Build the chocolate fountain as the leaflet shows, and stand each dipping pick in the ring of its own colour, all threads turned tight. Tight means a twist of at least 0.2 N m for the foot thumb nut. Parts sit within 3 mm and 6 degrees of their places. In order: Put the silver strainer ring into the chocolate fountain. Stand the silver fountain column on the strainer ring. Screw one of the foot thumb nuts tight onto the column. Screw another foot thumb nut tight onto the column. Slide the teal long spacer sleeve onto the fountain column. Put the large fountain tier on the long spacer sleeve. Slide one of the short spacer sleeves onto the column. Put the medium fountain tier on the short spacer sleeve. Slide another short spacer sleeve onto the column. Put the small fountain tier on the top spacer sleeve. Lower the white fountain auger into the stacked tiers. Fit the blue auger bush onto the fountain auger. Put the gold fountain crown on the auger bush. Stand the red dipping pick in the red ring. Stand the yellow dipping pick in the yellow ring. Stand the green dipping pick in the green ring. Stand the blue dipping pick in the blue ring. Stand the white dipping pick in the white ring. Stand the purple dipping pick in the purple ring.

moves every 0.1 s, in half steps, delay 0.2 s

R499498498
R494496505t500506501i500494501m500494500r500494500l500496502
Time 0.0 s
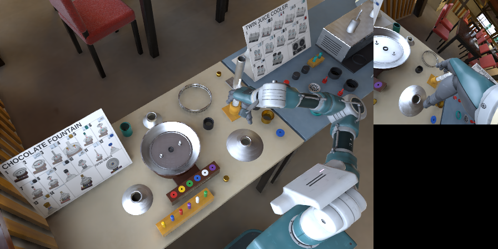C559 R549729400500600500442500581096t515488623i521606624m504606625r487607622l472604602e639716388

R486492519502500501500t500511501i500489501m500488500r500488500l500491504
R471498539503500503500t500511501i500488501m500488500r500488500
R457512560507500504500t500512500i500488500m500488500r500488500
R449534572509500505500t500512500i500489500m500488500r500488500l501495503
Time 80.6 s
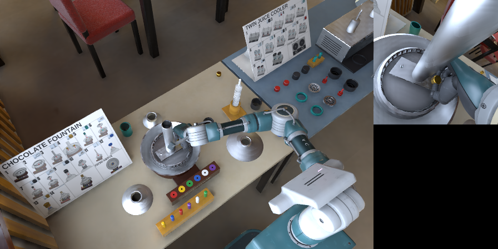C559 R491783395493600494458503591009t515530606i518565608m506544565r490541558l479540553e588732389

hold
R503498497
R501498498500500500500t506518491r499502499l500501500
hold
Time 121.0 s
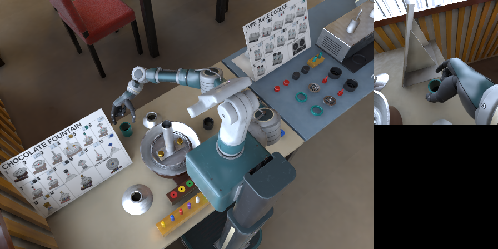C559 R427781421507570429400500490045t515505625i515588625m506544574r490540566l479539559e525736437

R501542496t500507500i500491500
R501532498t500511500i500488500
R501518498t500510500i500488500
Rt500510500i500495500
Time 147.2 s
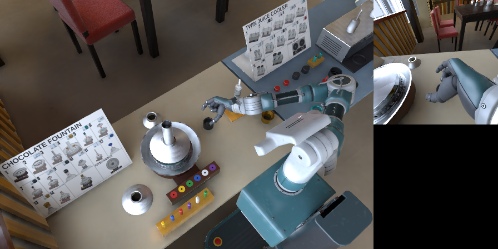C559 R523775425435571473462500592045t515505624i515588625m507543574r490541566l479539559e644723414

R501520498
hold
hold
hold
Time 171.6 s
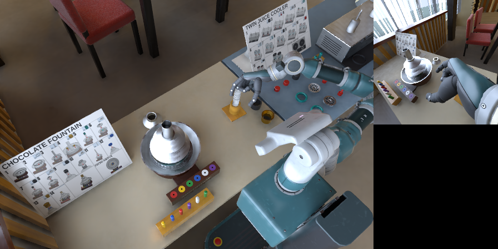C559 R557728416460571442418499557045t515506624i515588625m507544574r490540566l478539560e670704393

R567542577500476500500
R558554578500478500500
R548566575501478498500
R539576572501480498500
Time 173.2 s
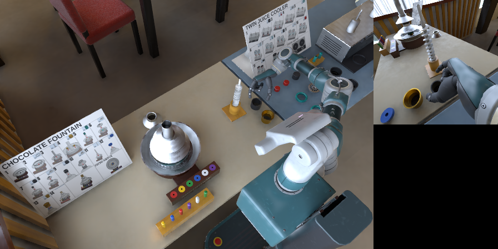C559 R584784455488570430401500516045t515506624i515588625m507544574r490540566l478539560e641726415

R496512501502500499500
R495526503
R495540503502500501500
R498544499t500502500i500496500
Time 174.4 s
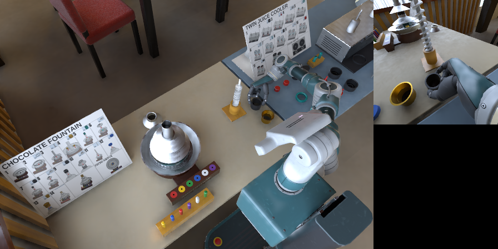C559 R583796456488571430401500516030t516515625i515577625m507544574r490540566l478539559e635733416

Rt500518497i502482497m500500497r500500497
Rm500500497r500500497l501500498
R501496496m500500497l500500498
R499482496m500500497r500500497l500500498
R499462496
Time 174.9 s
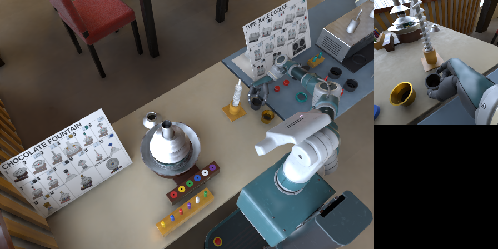C559 R583796456488571431401500516029t516516624i515575625m507544570r490540562l479540556e635733416

R497434495t501518497m500500497r500501497l500501498e523464501
R499412491
R495396484m500500497r500501498l500501498
R491390476
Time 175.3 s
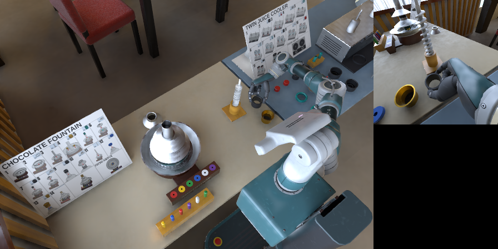C559 R583787456489571431401500516029t515515624i515575625m507544566r490541559l478540553e641726415

R485390466
R481392459m500501499r500501499l500501499
R476396449
R469402443
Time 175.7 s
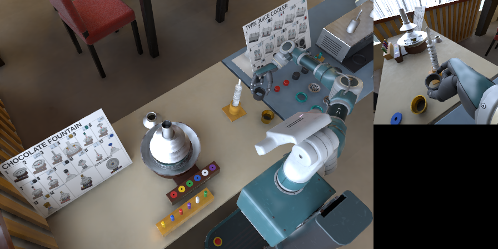C559 R582768452489571431401500516029t515516624i515575625m507544563r490541557l478541552e648720412

R463408436t502518497r499501499
R458412433
R453418429
R447424427
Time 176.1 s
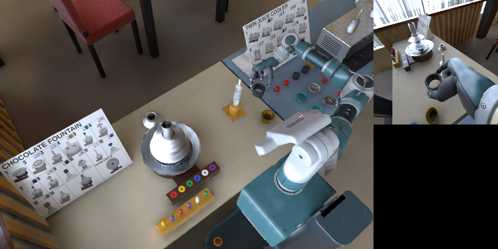C559 R576748441489572431401500516030t515516624i515575625m507545563r490542556l478542551e655713408

R441430428e504482501
R435434426e492488506
R430438427e485490514
R426446427
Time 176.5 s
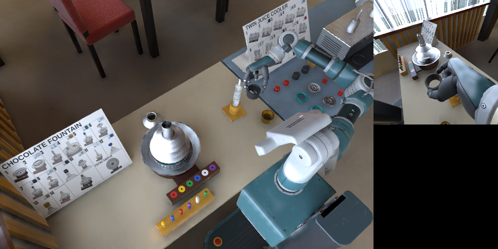C559 R563730425489572431401500516030t515516624i515575625m507545563r489543556l478542551e656709407

R421450430
R416454433
R411458435
R406460438
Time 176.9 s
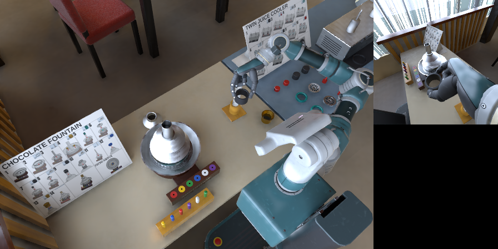C559 R550721412489571431401501516030t515516624i515575625m507545563r489543556l478542551e651709411

R402466443
R399472448
R398478452
R394480457e408476526
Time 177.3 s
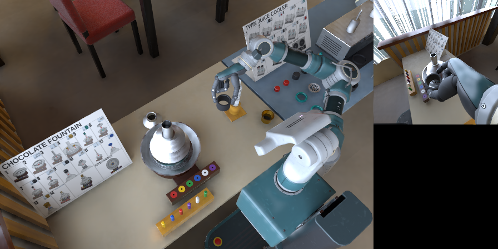C559 R531713400489571431401500516029t515516624i515575625m507545563r489543556l478542551e636707420

R392488463e402472520
R388496468e397480515
R388508476e399494509
R390518483501502502500e403496502
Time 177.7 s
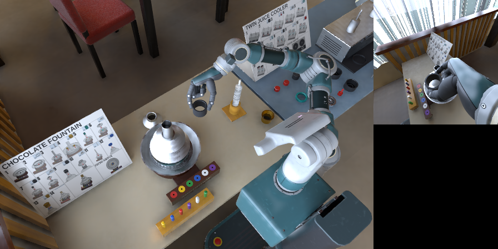C559 R509709392489571430401501516029t515516624i515575625m507545563r489543556l478542551e616703426

R405534490e419510498
R424548496
R454550499
R479542500
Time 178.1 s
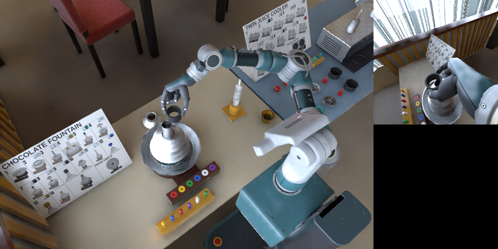C559 R485713388489571431401500516029t515516624i515575625m507545563r489543556l478542551e592703427

R496522499
R501510498
hold
R499500498
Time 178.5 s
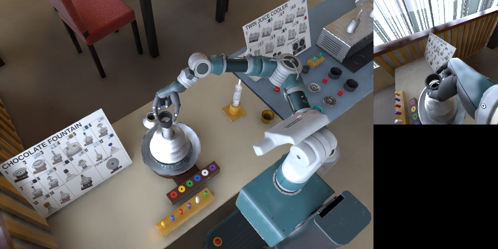C559 R481720389488571430401500516029t515516624i515575625m507545563r489543556l478542551e591706426

R499500498
R499506496
R501514496
R501520496499500498500
R501518498
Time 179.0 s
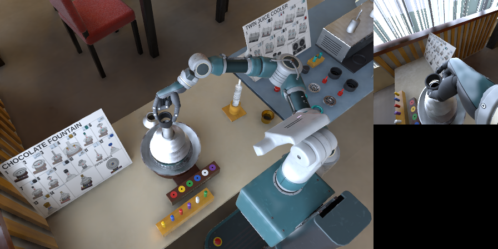C559 R481722388488571431401500516029t515516624i515575625m507545563r489543556l478542551e591707426

R499516496500500500500
R499514498
hold
hold
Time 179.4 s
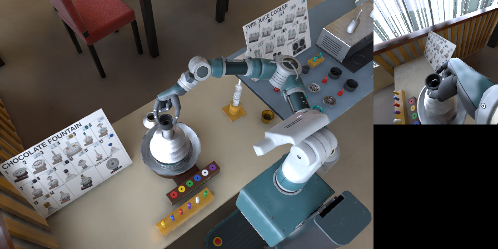C559 R481725389489571430401500517029t515516624i515575625m507545563r489543556l478542551e591709426

hold
R501512496
R502528494
R502548494e506520500
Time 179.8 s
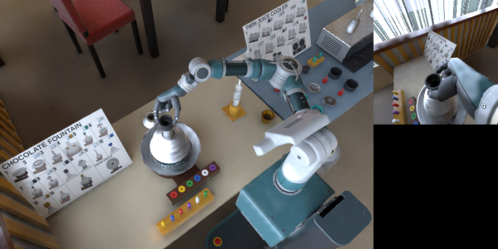C559 R481726389488571430401500517030t515516624i515575625m507545563r489543556l478542551e591709426

R501556496
R501554498
R501544498
R499530496
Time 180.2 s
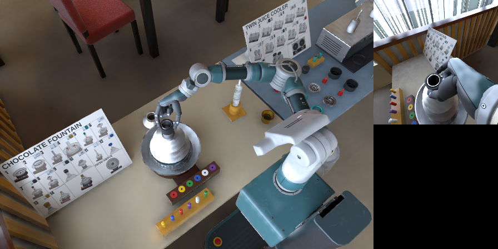C559 R481736388488571430401500517029t515516624i515575625m507545563r489543556l478542551e592715426

R499520496
R499510496
hold
hold
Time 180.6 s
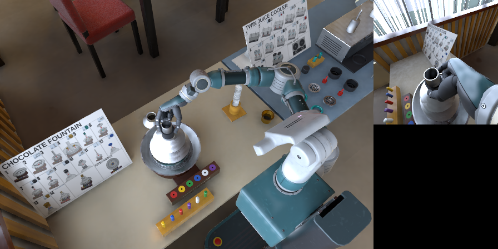C559 R481742388488571430401500517029t515516624i515575625m507545563r489543556l478542551e593717426

Rt500509499i501491499
Rt499500500i500499500
Rt500499500i500501500
Rt500498500i500502500
Rt500498500i500502500
Rt500497500i500502500
Rt500493500i500508500m500499504r500500503l501498502
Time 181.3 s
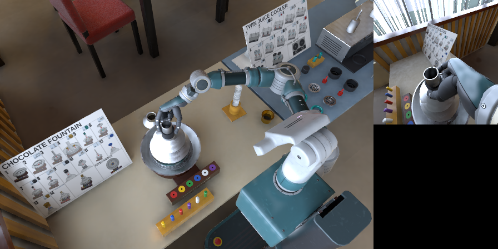C559 R481742388488571430401500517033t516513624i515578626m507545563r489543556l478542551e593717426

Rt500494500i500508500m500499506r500499504l500499503
Rm500500506r500498507l501498505
Rm500500506l500499503
R502494507m500500505r500501503l500500502
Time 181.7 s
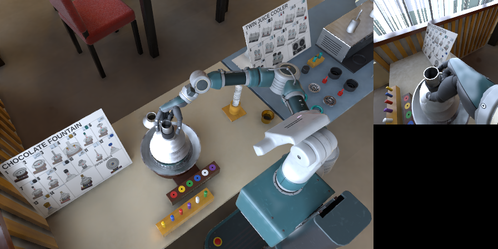C559 R481742388488571430401500517042t516507624i515585626m507544567r490542559l478541554e593717426

R502486520m500499504r500500502l500500502
R506476535r500500502
R508466549
R509464553t499501500m500500501r500500502l501500501
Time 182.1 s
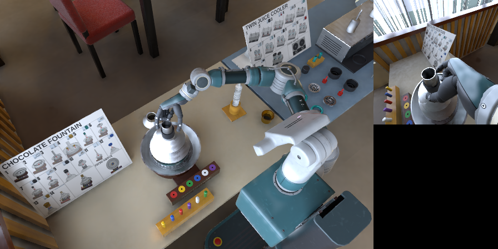C559 R482740392488571430401500517044t516506624i515586626m507543573r490541564l478540557e593717426

R506470544r500499501l501500501
R503480526
R501490509l500499501
hold
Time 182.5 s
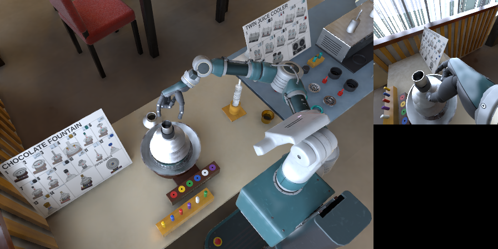C559 R483734402488571430401500517043t515507624i515586626m507543574r490540566l479540559e594715426

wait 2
Rt500499500i500501500
Rt500495501i502506501m499501512
Rt500489500i505511500m498514534
Rt500484499i506516499m499537547
Rt500486498i506511499m501558537
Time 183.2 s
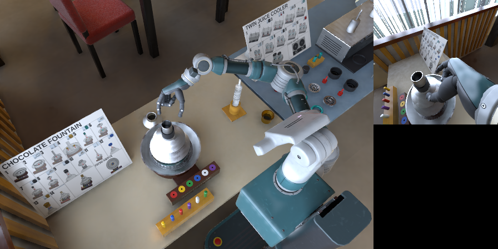C559 R484733402488571430401500517045t515505625i516588626m506543577r490540566l478539559e594715426

Ri504508498m501544517
Rm501527502
Rm500512500
hold
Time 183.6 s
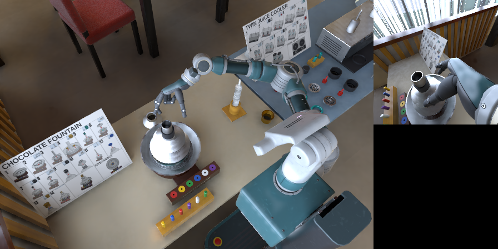C559 R484733402488571430401500517095t515489623i523604625m506595626r490540566l478539559e594715426

R495496503t500505501i500490501m500491500e496488501
R486490512504500499500t500511501i500485501e484488499
R473490527509502499500t500513501i500485501m500489500e471484498
R462500543516504496500t500512500i500494500m500495500
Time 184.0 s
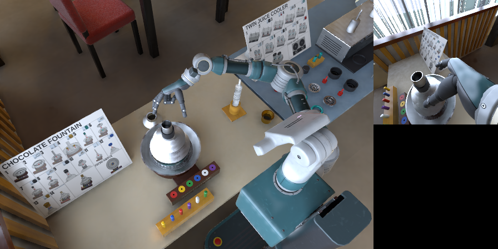C559 R483733402488571430401500517096t515489623i523603624m506604626r490540566l478539559e594714427

R452518554520508496500t500505500i500497500m500495500
R446538559527510494500i500498500m500499500
R447552557531510493500t500506500i500496500m500497499r500500499
R453558552535510494500t500502500i501500500m500498500r500500501
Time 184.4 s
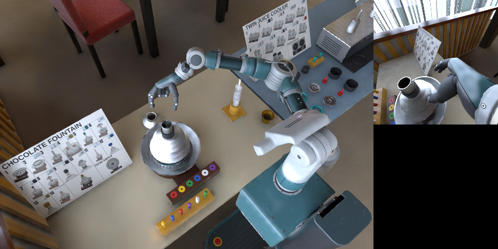C559 R475735413488578439402501520072t515503624i523589625m506591625r490540566l478539559e583711425

R459564546536512492500t500505500i500499500m500497500r500501500l501500500
R462566541536512492500t500498500i500502500m500499500r500500501e458488487
R464570535536512490500i500501500e455492484
R467576532535512490500t500498500e455502482
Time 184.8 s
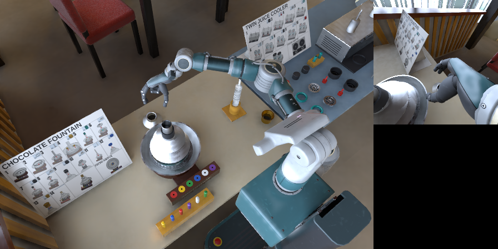C559 R466746423489590457404501526067t515506624i524588625m506589625r490540566l478539559e576710423

R469584526535512490500e454508480
R473592525533512489500
R478592518530510490500
R484588510524508491500
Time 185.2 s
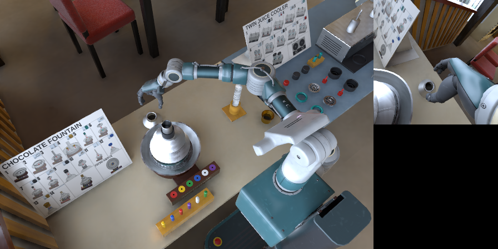C559 R459764432494598483406501535068t515505624i524589625m506589625r490540566l479539559e565710419

R491572501519504493500
R496554499512504495500
R501532498507502498500
R501514496
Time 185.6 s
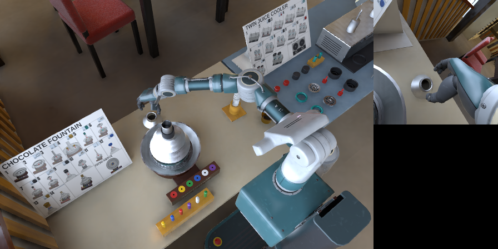C559 R456780435500600497408501540068t515505624i524589625m506589625r490540566l479539559e559714416

R501502496502500501500
hold
hold
hold
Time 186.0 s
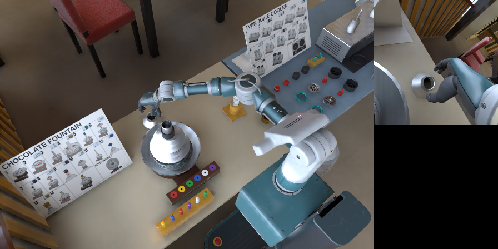C559 R456784436501600500409501541068t515505624i524589625m506589625r490540566l479539559e558716415

R497508497
R497520497
R497532495499500502500e488516492
R499534496t500503500i500497500m500497500
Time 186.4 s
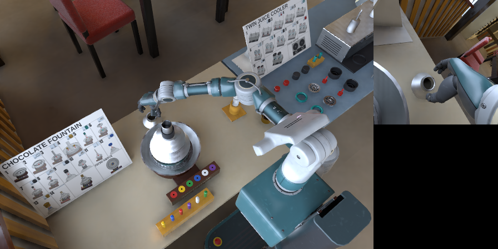C559 R456786436501600500409501541068t515505624i524589625m506589625r490540566l479539559e558717414

R501532496t500509500i500491500m500492500
R501526496t500512500i500487500m500488500
R501514498t500512500i500488500m500488500
Rt500503500i500499500m500499500r500500499
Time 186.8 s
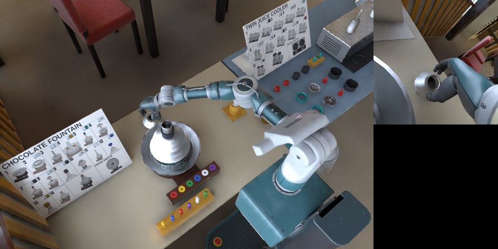C559 R456792435500600499409500541058t515510624i524583625m506583625r490540566l479539559e557720413

Rt501508499i499498500m500498500r500501498l500500498
Rt501516497i499495499m500495498r500500497
Rt501519497i499491499m500492498r500500497l501500497
Rt501519496i499488498m500489497r500500497
Rr500500497l501501497
Rt501519496m500489497r500500497
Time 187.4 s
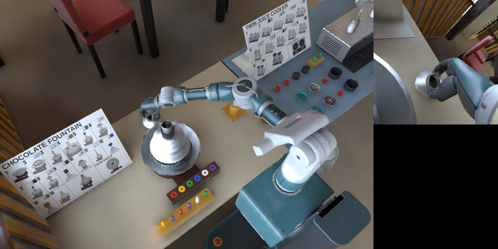C559 R455793436500600500409500541045t515518624i524577625m506578625r490540563l479539557e557721413

R499496496m500489498r500500497l500500498
R499482496r500501497l500500498
R499462496
R501434496
R504414493r500501498l500501498
